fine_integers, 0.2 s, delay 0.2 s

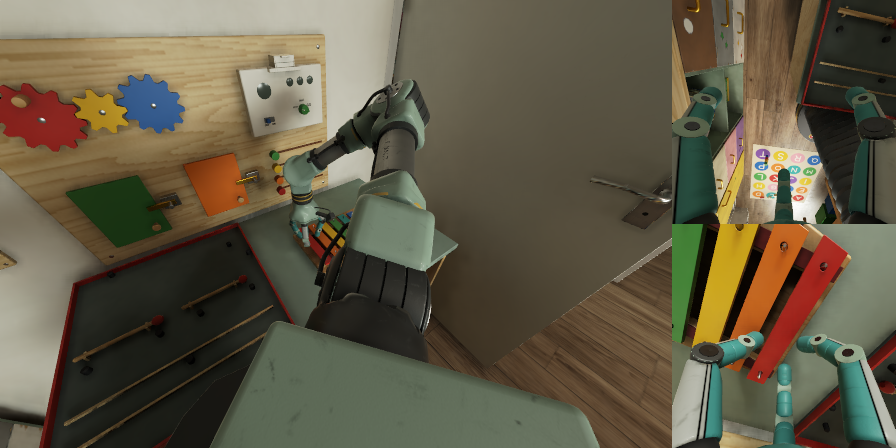R 277 -566 66, -2 2 -100, 65 76 0, 41, tips 0 -35 147, 22 13 145, -22 13 146. L 578 116 291, 0 0 -100, 0 -100 0, 142, tips 0 82 147, 71 -41 147, -71 -41 147. Base. Head -75 41. Camera 47 -84 591, 20 -72 -66, -96 -27 0
27669,-56572,6570,-10807,-29204,-214,4088,0,-3507,14727,2152,1258,14550,-2163,1316,14616,57763,11639,29067,-31392,-6,25,14210,0,8200,14657,7109,-4105,14653,-7109,-4104,14653,0,0,0,-13013,7232

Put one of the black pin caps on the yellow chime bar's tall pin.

27628,-56461,11209,-10787,-29205,-224,4344,0,-3058,14676,2524,1449,14650,-2525,1522,14616,57736,11700,29079,-31396,-7,34,14210,0,8201,14656,7109,-4105,14653,-7109,-4104,14653,4,5,0,-12989,7236
